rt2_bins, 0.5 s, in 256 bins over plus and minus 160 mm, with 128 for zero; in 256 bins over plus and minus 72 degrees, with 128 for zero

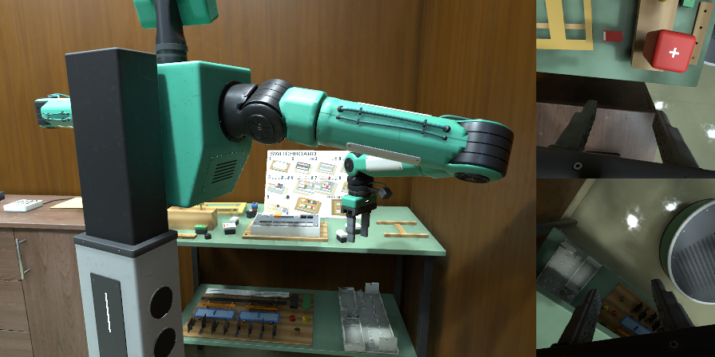R 374 -369 89, -1 1 -100, -94 33 1, 56. L 440 412 257, -1 0 -100, -96 -27 0, 62. Base. Camera -626 -612 459, 87 46 -20, 47 -88 -2

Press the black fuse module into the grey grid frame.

0 128 128 128 128 128 128 125 169 103 128 127 128 118 123 128 128 128
